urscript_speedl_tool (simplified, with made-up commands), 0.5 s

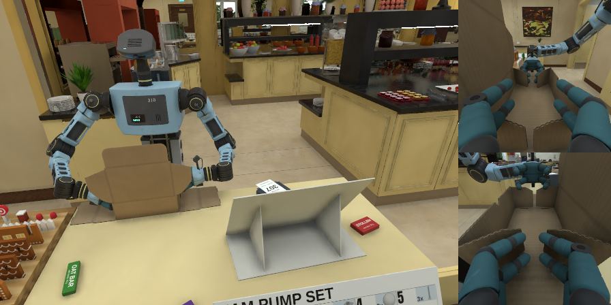R -446 648 928, 91 38 16, 18 0 -98, 18, tips 18 -21 129, 19 14 128, -19 15 128, -19 -15 128. L -251 588 970, -99 7 -16, -16 1 99, 65, tips 19 41 131, 19 -41 131, -19 -41 131, -19 40 131. Base. Camera 1491, -1 44 90, 100 3 0

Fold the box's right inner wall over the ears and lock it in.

right: speedl(in_tool([-0.026, -0.002, -0.107, -0.01, 0.00, -0.02]), a=5)
right: rq_move(161)
right: set_thumb([0.000, -0.010, 0.002])
right: set_index([0.000, 0.012, 0.002])
right: set_middle([0.000, 0.014, 0.003])
right: set_ring([0.000, -0.013, 0.002])
left: speedl(in_tool([0.000, 0.000, 0.000, 0.00, 0.00, 0.00]), a=5)
left: rq_move(106)
left: set_thumb([0.000, 0.000, 0.000])
left: set_index([0.000, 0.000, 0.000])
left: set_middle([0.000, -0.001, 0.003])
left: set_ring([0.000, 0.003, -0.003])
set_base([0.000, 0.000, 0.000])
